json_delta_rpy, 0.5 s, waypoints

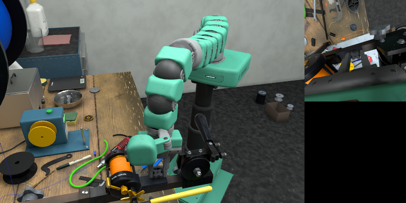R 806 172 198, 13 5 -99, -63 77 -5, 29. Camera 1239 422 736, -72 -45 -53, -53 85 0

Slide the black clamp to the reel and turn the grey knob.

{"arm": {"position": {"x": 2.0, "y": -3.4, "z": 0.1}, "rotation": {"roll": 4.9, "pitch": 4.7, "yaw": -56.6}, "grip": 0.17}}
